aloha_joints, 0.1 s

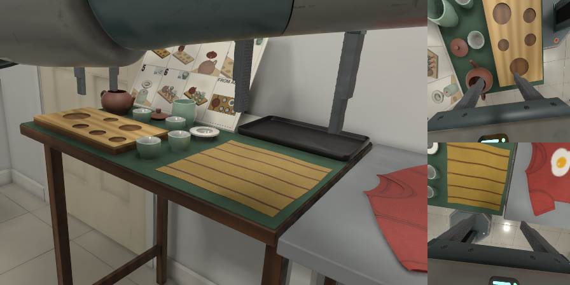R joints 105 70 -81 135 -70 102 -112, 396 -341 161, 0 0 -100, 0 -100 0, 128. L joints 93 51 -86 114 94 -96 -29, 546 267 84, 0 1 -100, -100 5 0, 86. Torso joints 576. Base. Camera -40 -533 271, 77 54 -32, 59 -81 6
[1.626, 0.889, -1.496, 1.993, 1.648, -1.668, -0.509, 0.68, 1.826, 1.223, -1.419, 2.359, -1.228, 1.778, -1.962, 1.00, 0.576, 0.000, 0.000, 0.000]

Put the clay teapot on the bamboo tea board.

[1.639, 0.877, -1.486, 1.960, 1.660, -1.685, -0.616, 0.88, 1.825, 1.223, -1.419, 2.360, -1.228, 1.778, -1.962, 1.00, 0.576, 0.000, 0.000, 0.000]
